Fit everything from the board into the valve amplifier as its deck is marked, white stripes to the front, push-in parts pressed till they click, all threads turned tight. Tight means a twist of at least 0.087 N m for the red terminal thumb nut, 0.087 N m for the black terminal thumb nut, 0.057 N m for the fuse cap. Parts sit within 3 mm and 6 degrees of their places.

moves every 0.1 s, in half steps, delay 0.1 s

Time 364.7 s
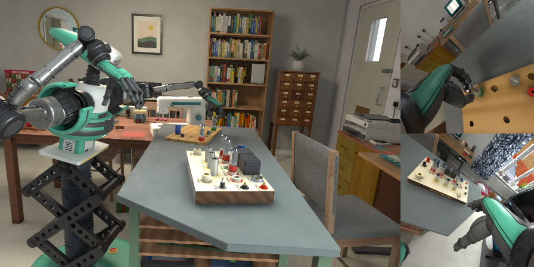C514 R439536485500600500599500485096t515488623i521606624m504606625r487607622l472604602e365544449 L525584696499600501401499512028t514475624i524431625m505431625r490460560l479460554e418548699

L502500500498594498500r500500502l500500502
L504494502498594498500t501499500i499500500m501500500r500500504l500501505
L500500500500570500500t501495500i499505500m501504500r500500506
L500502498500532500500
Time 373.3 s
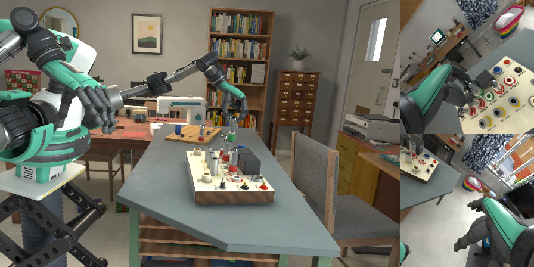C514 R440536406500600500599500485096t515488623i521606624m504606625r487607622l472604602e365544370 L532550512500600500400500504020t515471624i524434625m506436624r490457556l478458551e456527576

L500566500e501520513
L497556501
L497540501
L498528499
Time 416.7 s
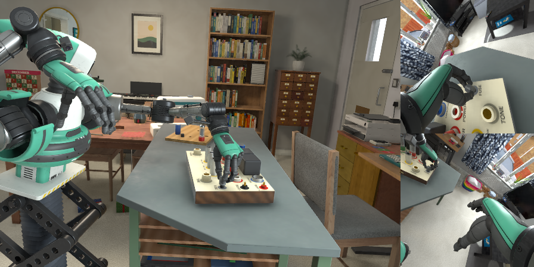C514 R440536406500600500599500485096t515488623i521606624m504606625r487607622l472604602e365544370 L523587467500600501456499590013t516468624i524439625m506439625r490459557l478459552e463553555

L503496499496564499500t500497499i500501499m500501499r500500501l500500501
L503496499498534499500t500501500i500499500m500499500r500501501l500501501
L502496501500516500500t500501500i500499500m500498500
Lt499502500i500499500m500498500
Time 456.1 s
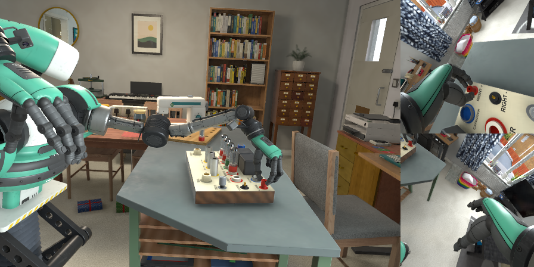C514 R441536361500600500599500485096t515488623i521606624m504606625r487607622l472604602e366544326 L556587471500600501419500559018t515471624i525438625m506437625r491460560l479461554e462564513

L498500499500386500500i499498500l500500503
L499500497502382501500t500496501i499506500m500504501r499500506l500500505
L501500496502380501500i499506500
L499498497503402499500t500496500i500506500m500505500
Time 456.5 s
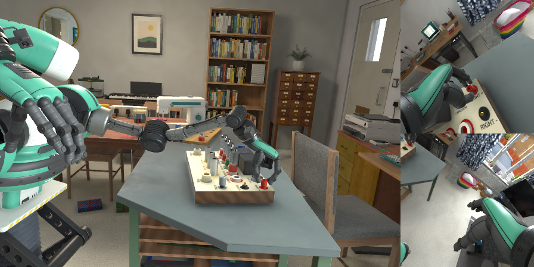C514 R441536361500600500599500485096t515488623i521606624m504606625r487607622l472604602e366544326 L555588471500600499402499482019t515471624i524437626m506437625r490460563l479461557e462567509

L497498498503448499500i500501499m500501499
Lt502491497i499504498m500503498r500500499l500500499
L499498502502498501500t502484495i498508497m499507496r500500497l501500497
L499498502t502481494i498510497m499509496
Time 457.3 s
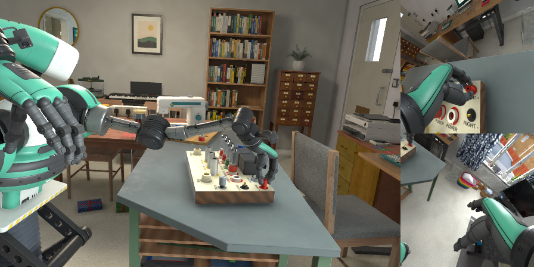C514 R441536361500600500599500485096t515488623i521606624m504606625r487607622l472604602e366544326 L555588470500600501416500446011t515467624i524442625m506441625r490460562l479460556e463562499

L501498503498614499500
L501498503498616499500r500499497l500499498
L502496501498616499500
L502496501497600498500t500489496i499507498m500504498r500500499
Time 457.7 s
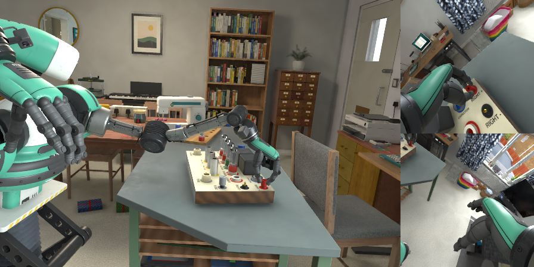C514 R441536361500600500599500485096t515488623i521606624m504606625r487607622l472604602e366544326 L555588471499600501402499522010t516467624i524442625m506442625r490459559l478460553e462568512

L502496501497564498500t500498500i500501500m500501500r500500501l500501501
L503496499497532498500t499501500i500499500m500499500
L501496498498516499500t499501500i499499500m500498500
L500498500500504500500t499501500i499498500m500497500
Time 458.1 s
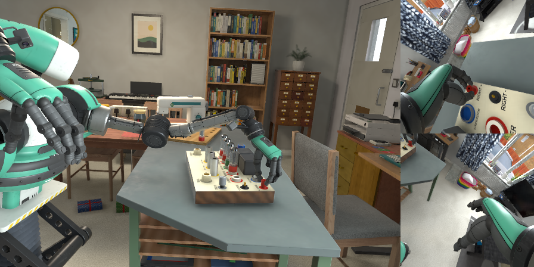C514 R441536361500600500599500485096t515488623i521606624m504606625r487607622l472604602e366544326 L556588471500600500426500567013t517469625i525440626m506442625r490459558l478460553e463563512

L500500500499490502500t499502499i500498499m500497500
L500500500499468502500t499503499i500497499m500497500
L499500502502430501500
L497500501502400501500t499500500i500497500m500497500r500500502l501500502
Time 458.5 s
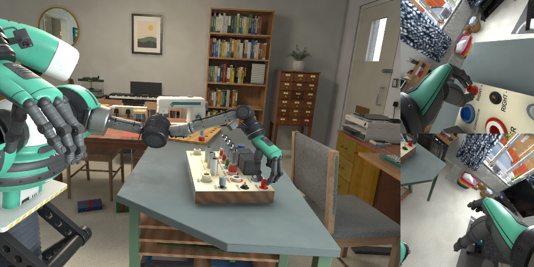C514 R441536361500600500599500485096t515488623i521606624m504606625r487607622l472604602e366544326 L556588471500600500421500561018t515471624i524438625m506438625r490459559l478460554e463565512

L498500499500386500500t500499500r500501504
L498502499502382501500t500497501i500502501m500503501r500501507l501501506
L499500497502380501500t500495501
L498500496502394501500t500495500i500504500m500505500l500500503
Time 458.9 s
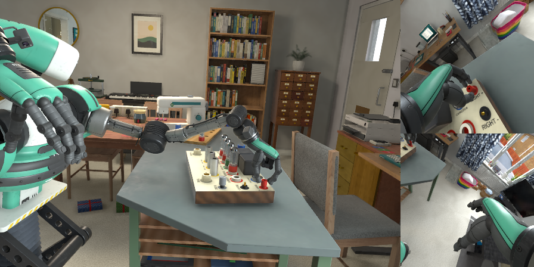C514 R441536361500600500599500485096t515488623i521606624m504606625r487607622l472604602e366544326 L556588471500600499401499486020t515471624i524436625m506436625r490460563l479461557e462568508

L497498498503438499500t501499500i500506500m500504500
Lt501494498i499503499m500502499
Lt502487496i499505498m500506497r500499498l500500498
Lt502483494i498506497m500507496r500500497l501500497
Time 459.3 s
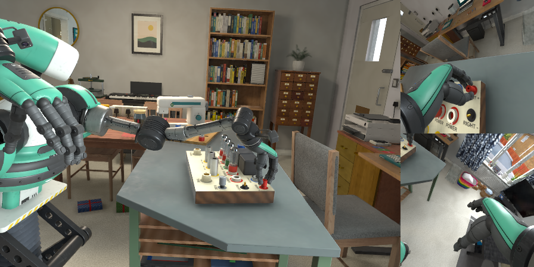C514 R441536361500600500599500485096t515488623i521606624m504606625r487607622l472604602e366544326 L555588471501600500419500441013t515469625i524441626m506440626r490460566l479461560e463561497

L500498500502514501500t501486496i499505498m500506497r500500497
L502498501500558500500r500500497l501499497
L502498501498598499500i499506498r500500497
L501498503498614499500t501485495i499506498m499507497r500500497l500500498
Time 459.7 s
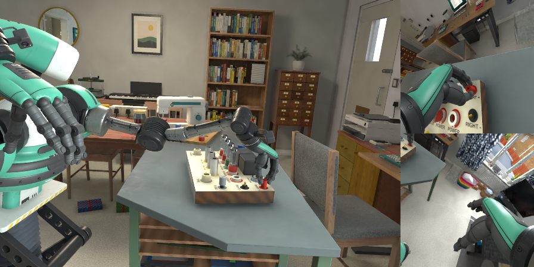C514 R441536361500600500599500485096t515488623i521606624m504606625r487607622l472604602e366544326 L555588471500600500410500456011t515467624i524441625m507441625r490460563l479461556e462565501

L501496503498616499500t501483494i499507498r500500497l500500498
L502496501498616499500t501481493i499508497m499508496l500500498
L502496501497606498500t500487496i499506498m500505498
L503496499497572498500t500496499i499502499m500502499r500500501l500500501
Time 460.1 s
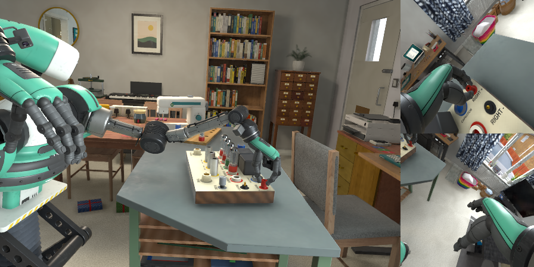C514 R441536361500600500599500485096t515488623i521606624m504606625r487607622l472604602e366544326 L555588471499600501407499538010t516467624i524441625m506442625r490460559l479460553e462568512

L503496499497538498500t500501500i500499500m500499500
L502496501498518499500t499501500i500498500m500498500
L500496500t499501500i500498500m500497500
L500498500500494500500t499502500i500497500m500497500
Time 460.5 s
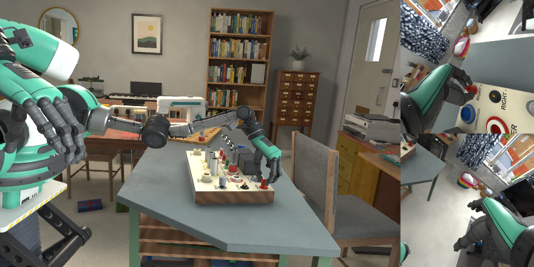C514 R441536361500600500599500485096t515488623i521606624m504606625r487607622l472604602e366544326 L556588471500600500427500568014t516469624i524439625m506441625r490460560l478460554e463563511

L500500500500474500500i500498500
L499502502502438501500i500499500e492530519
L497500501501404503500m500497500r500500502l500500502
L498500499502388501500i500499501r500500503l501501502
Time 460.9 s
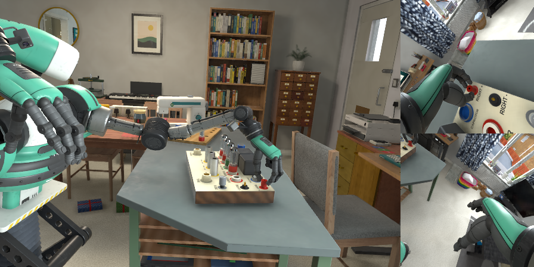C514 R441536361500600500599500485096t515488623i521606624m504606625r487607622l472604602e366544326 L556588471500600500414500551018t515471624i524437625m506438625r490460560l478460554e462567513

L499500497502382501500t500497500i500501501m500502501r500500505l500501505
L499500497502380501500t500495500i500504500
L497500498502388501500t500495500i500506500m500504501
L497498498503430499500t500498500i500502500m500500499
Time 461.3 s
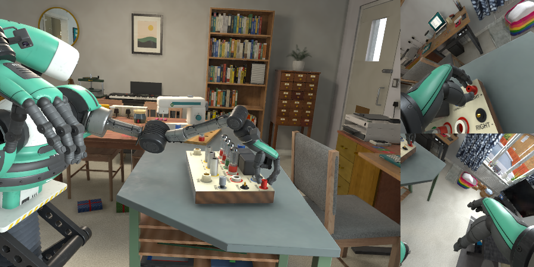C514 R441536361500600500599500485096t515488623i521606624m504606625r487607622l472604602e366544326 L556588471499600499405499469017t515470625i524438626m506439625r490460565l478461559e462566505

L498498499503474499500t501494498i499502499m500502499l501500499
Lt502487495i498506497m500505497r500500498l501499497
Lt503480493i498509496m500508496r500500497
L500498500500508500500l501500497
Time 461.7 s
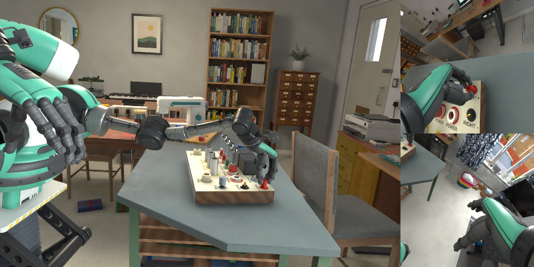C514 R441536361500600500599500485096t515488623i521606624m504606625r487607622l472604602e366544326 L555588471500600500419500441012t514467624i523440625m506441625r490460565l479461558e463561497

L502498501500548500500i499509497m500507497r500500497l500500498
L502498501498590499500r500500497l500500498
L501498503498612499500l500500498e495536580
L501498503498618499500r500500497l500499498
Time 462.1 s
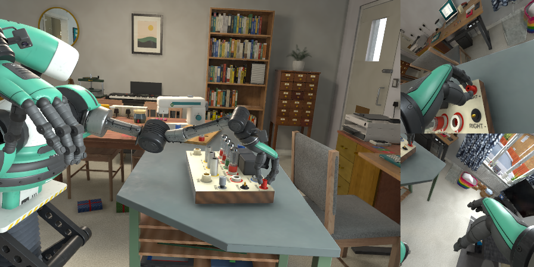C514 R441536361500600500599500485096t515488623i521606624m504606625r487607622l472604602e366544326 L555588471500600500404500471010t514466624i524441625m506442624r491460561l479460555e462567505

L502496501498618499500
L503496499498610499500t501485495i498507498m500505498l500500498
L503496499497580498500t500494498i499503499m500502499r500500501l500501500
L501496498497546498500t499500500i500499500m500499500l500501501
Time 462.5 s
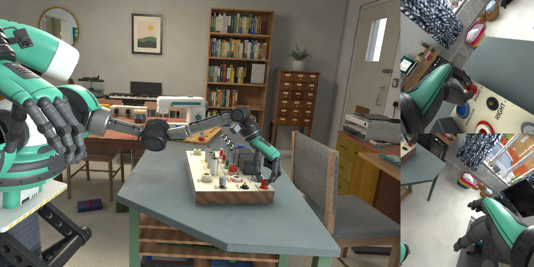C514 R441536361500600500599500485096t515488623i521606624m504606625r487607622l472604602e366544326 L555588471499600501414499551010t516466624i524441625m506442624r491460558l479460553e462566513

L501496498498522499500t500501500m500498500
Lt500501500i500498500m500498500
L500498500498496499500t500501500i500498500m500497500
L500498500500480500500t499501499i500497500
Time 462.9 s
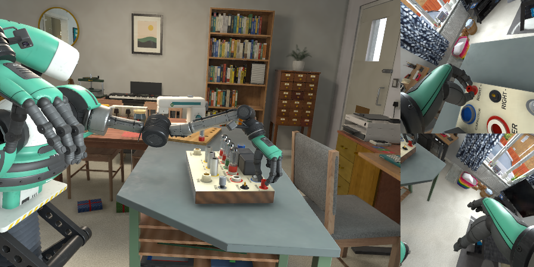C514 R441536361500600500599500485096t515488623i521606624m504606625r487607622l472604602e366544326 L556588471500600501427500569015t516469625i524439625m506440624r491460560l478461554e463563511

L499500502501446503500
L499502502501410503500i500499500
L497502501502390501500
L498500499503382499500t500500501i500501500m500499501r499500506l500500506
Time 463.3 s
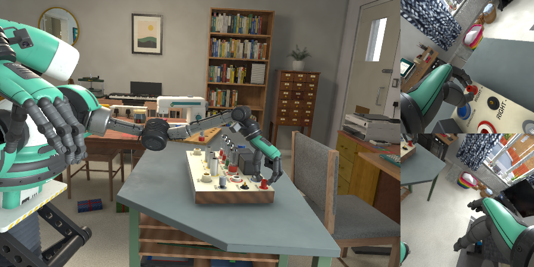C514 R441536361500600500599500485096t515488623i521606624m504606625r487607622l472604602e366544326 L556588471499600500407499537018t515470624i524436625m506438624r491460560l478461554e462568513

L499500497502380501500t500497501i500504500m500503501
L499500497502384501500
L498498499503420499500i500504500m500504500
L497498501503466499500t501496499i499500500m500501500
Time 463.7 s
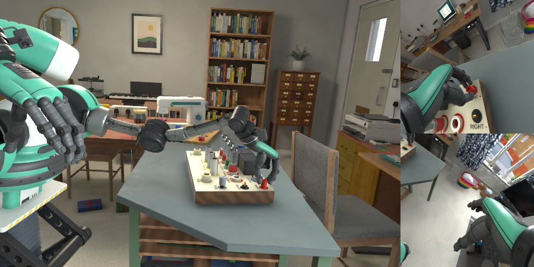C514 R441536361500600500599500485096t515488623i521606624m504606625r487607622l472604602e366544326 L556588471499600499411499454015t514470625i524439625m506440625r490460565l478461559e463564501

Lt502489497i499503499m500504498r500499499l501500498
Lt502482494i498507497m499508496r500500497
L500498500502504501500t502480493i499509497m499509496l501500497
L500498500500538500500i499509497r500500497
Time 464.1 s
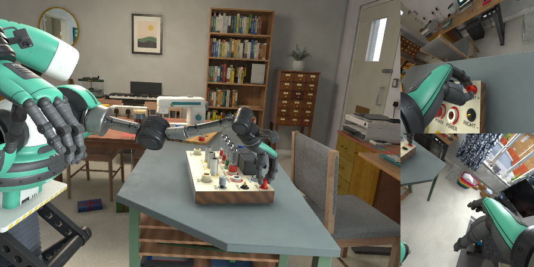C514 R441536361500600500599500485096t515488623i521606624m504606625r487607622l472604602e366544326 L555588471500600500419500441012t515467624i523440625m506441625r490460564l479461558e463561497

L502498501498584499500r500500497l501500498
L501498503498610499500m500508496l501499498e494540585
L501498503498618499500r500500497l500500498
L502498501498618499500t501481494l500500498
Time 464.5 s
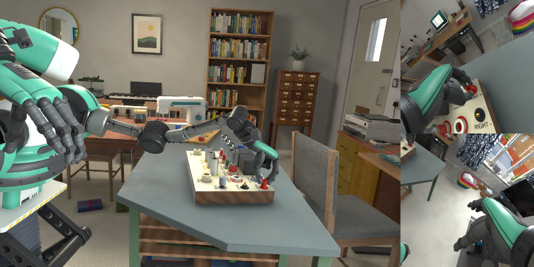C514 R441536361500600500599500485096t515488623i521606624m504606625r487607622l472604602e366544326 L555588471499600500401500487010t515467624i524441625m506442624r490460561l479460555e462568508

L503496499498614499500t500483494i498508497m500506497l500500498
L503496499497586498500t500492498i499504499m500503499l500499500
L503496499497550498500t500500499i500499500m500499500r500500501l500500501
L500496500497524498500t500501500
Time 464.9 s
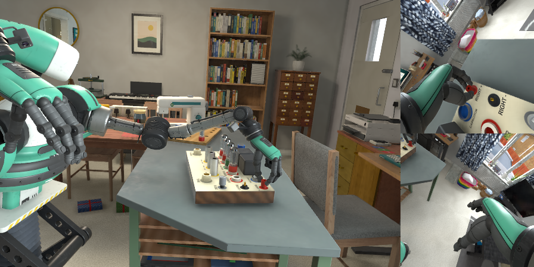C514 R441536361500600500599500485096t515488623i521606624m504606625r487607622l472604602e366544326 L556588471499600501420499560011t516467624i524441625m506442624r490460559l479460553e463565512

L500498500498512499500t500501500i500498500m500498500
L500498500500500500500t500501500i500498500m500497500
L500498500500486500500t500502500i500497500m500497500
L499500502500452500500
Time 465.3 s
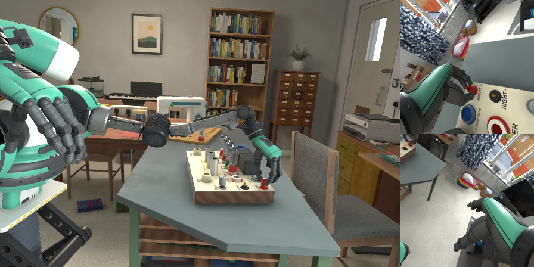C514 R441536361500600500599500485096t515488623i521606624m504606625r487607622l472604602e366544326 L556588471500600500427500568016t516470625i524438625m506440624r490460560l478460554e463563512

L497502501501414503500i500499500
L497500501501392503500t499500500i500499500m500498501r500500502l501500502
L499498497502384501500t499499500r500500504l501501505
L499500497502382501500t499494500i500504500m500504501r500499506
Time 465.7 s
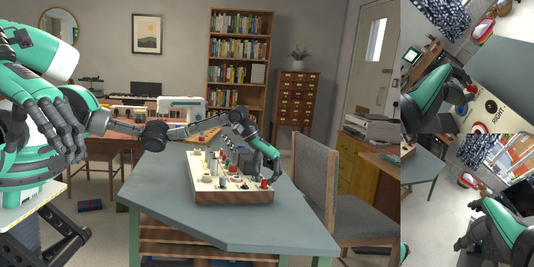C514 R441536361500600500599500485096t515488623i521606624m504606625r487607622l472604602e366544326 L555588471499600500402499521019t516471624i524436625m506438625r490460561l478460555e462569513

L499500497502380501500
L498498499503410499500t500499500i500504500m500505500l500500501
L498498499503458499500t501497499i499500500m500501499
Lt502490497i499502499m500505497r500500499l500500499
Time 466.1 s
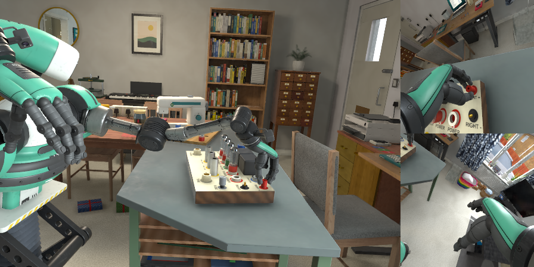C514 R441536361500600500599500485096t515488623i521606624m504606625r487607622l472604602e366544326 L555588471500600499417500445014t514469625i524440625m506440626r490460566l479461559e463562499

Lt502483495i499506498m500508496r500500497l501500497
hold
L500498500500530500500t502484495r500500497l501500497
L502498501500576500500t502482494i498506498m500508496r500500497l501500497
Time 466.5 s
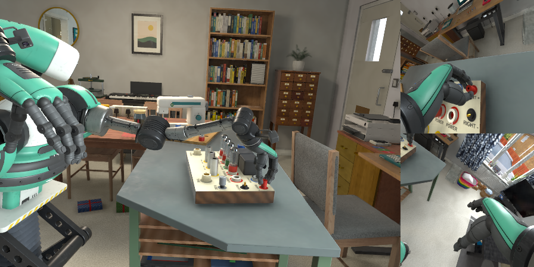C514 R441536361500600500599500485096t515488623i521606624m504606625r487607622l472604602e366544326 L555588471500600500419500441011t514467624i524441625m506441625r490460564l479461557e463561497

L502498501500608500500t503481493i498507497m499510495r500500497e494540582
L502498501498618499500t503480493r500500497l500500498
L502498501497598498500m499509496r500500497l500500498
L502496501497566498500l500499498
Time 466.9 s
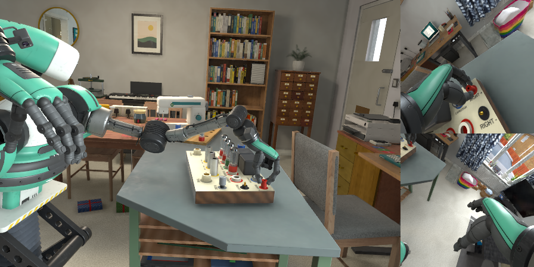C514 R441536361500600500599500485096t515488623i521606624m504606625r487607622l472604602e366544326 L555588471499600501400499505010t515467624i523441624m505442625r490460560l480461554e462568511

L502496501498546499500t502480493r500499498
L503496499498540499500
L503496499498538499500r499499498l500499499
L503496499498538499500
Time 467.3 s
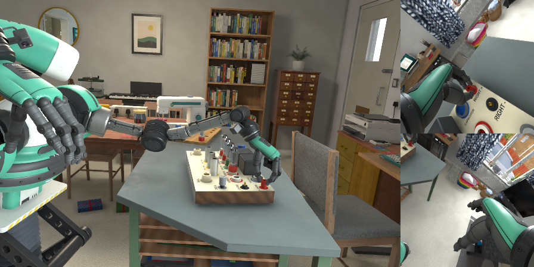C514 R441536361500600500599500485096t515488623i521606624m504606625r487607622l472604602e366544326 L555588471499600500410499544010t515467624i523441624m505442625r491459558l479460552e462568514

L501496498498536499500t501489497i499504499m500504499r500500499
L501496498498528499500t500499500i500501500m500501500r501500501l500501501
L501496498498520499500t500501500i500499500m500499500
L501496498500514500500t500501500i500499500m500499500r500500501
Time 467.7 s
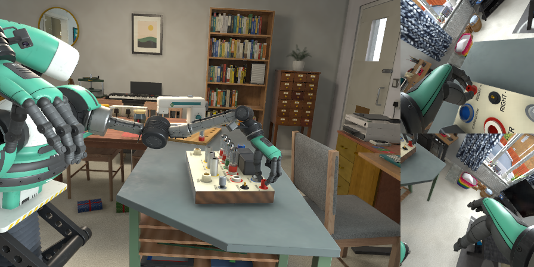C514 R441536361500600500599500485096t515488623i521606624m504606625r487607622l472604602e366544326 L556588471500600500423500564012t515468625i523440625m505442625r490459557l479460552e463564512

L500498500500504500500t500501499i500498499m500498499
L500498500500490500500t500501500i500497500m500497500
L499500502500464500500t500501499i500498500m500497500
L499500502502426501500i500500501
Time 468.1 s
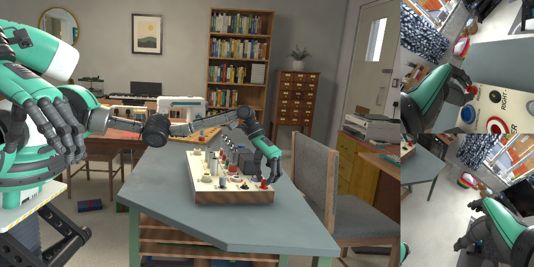C514 R441536361500600500599500485096t515488623i521606624m504606625r487607622l472604602e366544326 L556588471500600500425500566017t515471625i523438624m505440625r491459558l479460552e463563512

L497502501502398501500i500501500
L498500499502386501500i500499500m500498500r500501504l500500502
L499502497502382501500t500496500i500502500m501504500r500501508l500501507
L499500497502380501500i500503501
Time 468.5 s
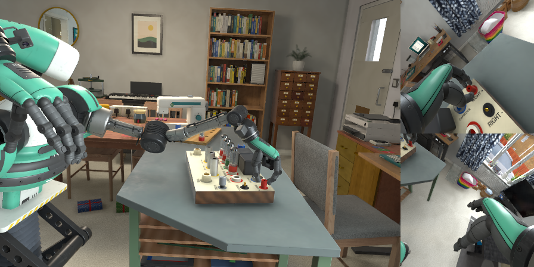C514 R441536361500600500599500485096t515488623i521606624m504606625r487607622l472604602e366544326 L555588471499600500400499506019t515471624i523438625m505438625r491459559l478460553e462569511

L498500499503398499500
L497498501503442499500t500501500i500504500m501500500
Lt501495499i500502499m500503499
Lt502487497i499505498m499507497r500500497l501499498
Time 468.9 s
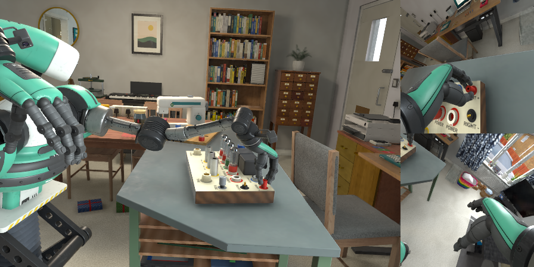C514 R441536361500600500599500485096t515488623i521606624m504606625r487607622l472604602e366544326 L555588471500600499419500442014t515469624i523440626m506440626r491460566l478461559e463562498

hold
L500498500502518501500t501487496i499506498m500507497r500500497l501499497
L502498501500562500500i499507497r500500497e499532559
L501498503498600499500l500500498
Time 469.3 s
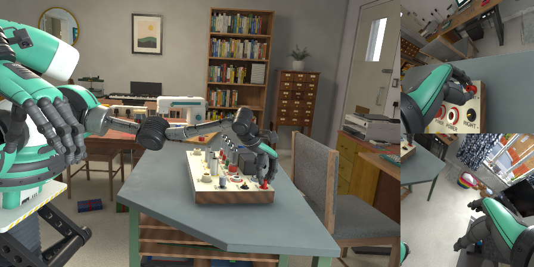C514 R441536361500600500599500485096t515488623i521606624m504606625r487607622l472604602e366544326 L555588471500600500417500445010t515467624i523441625m506442625r491460563l479460557e463562498

L501498503498616499500t501485495i499507498m499508497r500500497l500500498
L502498501498618499500t501483494m499509496l500500498
L500496500498614499500t501481493i498509497r499500497l500499498
L502496501497602498500t500487496i499506498m500506498r500500499l500500499
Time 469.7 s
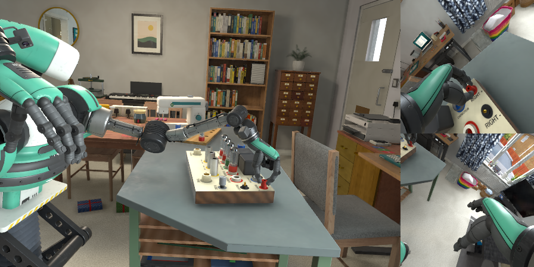C514 R441536361500600500599500485096t515488623i521606624m504606625r487607622l472604602e366544326 L555588471499600501402499520010t516467624i524442625m506443625r491460560l479460554e462569512

L502496501497568498500t500497499i500501499m500501499r500500501l500500501
L502496501497536498500t500501500i500499500m500499500
L500496500498516499500t500501500i500498500m500498500
Lt499502500i500498500m500498500
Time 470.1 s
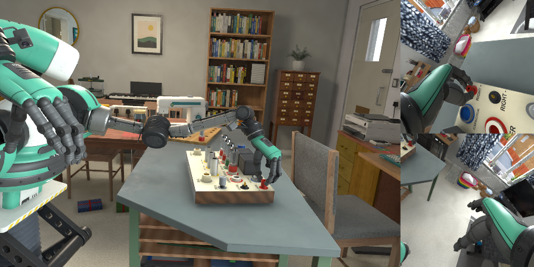C514 R441536361500600500599500485096t515488623i521606624m504606625r487607622l472604602e366544326 L556588471500600500425500567012t516468624i524441625m506442625r491460560l479460554e463564512

L500498500500492500500t499502500i500498500m500497500
L500500500500472500500t499502500i500498500
L499502502502434501500m500498500
L499502502501402503500i500498500m500497500r500500502l500500502
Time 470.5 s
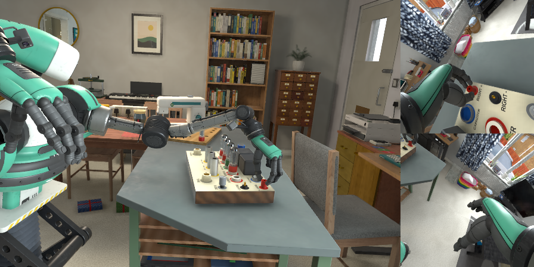C514 R441536361500600500599500485096t515488623i521606624m504606625r487607622l472604602e366544326 L556588471500600500421500562017t516471624i524438625m506439625r491460560l478460555e463565513

L498500499502386501500i500498500m500497500
L498500496502382501500t499496500i500503500m500504500r500500505l500501505
L499498497502380501500t500495500i500504500m500505500
L498500499503392499500t500495500i500505500m500505500
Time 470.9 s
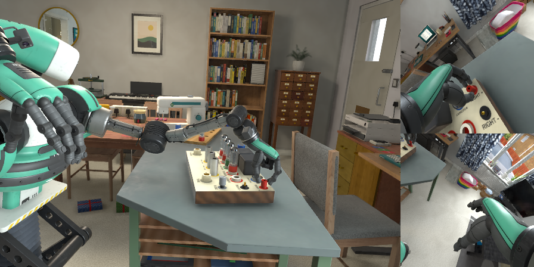C514 R441536361500600500599500485096t515488623i521606624m504606625r487607622l472604602e366544326 L555588471499600500401499488019t515471624i524437625m506437625r491460563l478460557e462568509

L498498499503434499500t501498500i499500500m500500499
Lt501493498i499502499m500502499r499499499l501500499
L499500502502496501500t502486495i499506498m500506497r500500497l501500497
Lt502481493i499509497m500509496r500500497
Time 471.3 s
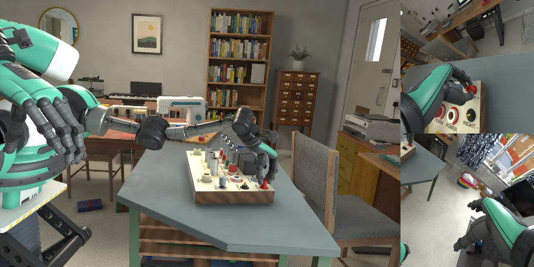C514 R441536361500600500599500485096t515488623i521606624m504606625r487607622l472604602e366544326 L555588471500600500419500441013t514468624i523440625m506440625r490460565l479461560e463561497

L500498500500510500500r500500497l501500497
L502498501500552500500t502482494i498509497m499508497r500500497l501500497
L502498501498596499500r500500497
L501498503498616499500i498508497r500500497l500500498
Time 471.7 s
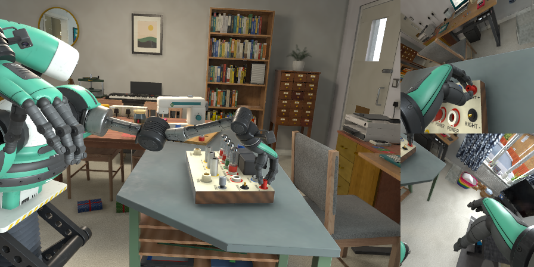C514 R441536361500600500599500485096t515488623i521606624m504606625r487607622l472604602e366544326 L555588471500600500411500454010t514467624i524442625m506442624r490460561l479461556e463564501

L501498503498618499500r500499497l500500498
L502496501498616499500
L502496501497608498500t500486496i499506498m500505498
L503496499497576498500t500495499i500502499m500502499r500500501
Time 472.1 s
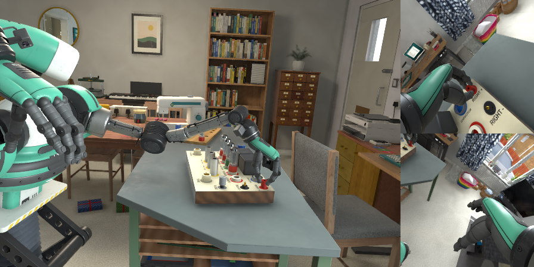C514 R441536361500600500599500485096t515488623i521606624m504606625r487607622l472604602e366544326 L555588471499600501407499536009t516466624i523441625m505443625r491460558l479461553e462569512

L503496499497542498500t500501500i500499500m500499500r500501501l500500501
L500496500498520499500i500499500m500498500
Lt499501499i500498500m500498500
L500498500500494500500t499501499i500498500m500497500
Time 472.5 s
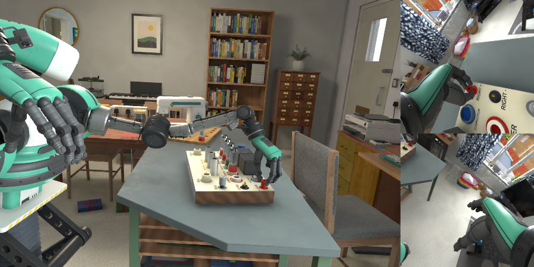C514 R441536361500600500599500485096t515488623i521606624m504606625r487607622l472604602e366544326 L556588471500600500427500568013t516469625i524440625m505442625r491460559l479461554e463564511

L500498500500478500500t499502500i500497500m500497500
L499500502502442501500
L499502502502408501500t500501500m500498500r500500501
L498502499500388500500i500499500m500497500r500500503l500500502
